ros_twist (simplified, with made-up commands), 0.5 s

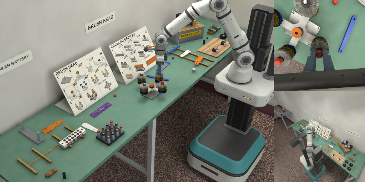R 390 -390 134, 1 0 -100, -80 -61 0, 15. Base. Camera 1864 625 1239, -63 -51 -58, -63 78 0

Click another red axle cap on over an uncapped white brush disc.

twist: {linear: {x: -0.001, y: 0.000, z: -0.009}, angular: {x: 0.00, y: 0.00, z: 0.00}}
gripper: {position: 0.000}
cmd_vel: {linear: {x: 0.000, y: 0.000}, angular: {z: 0.000}}
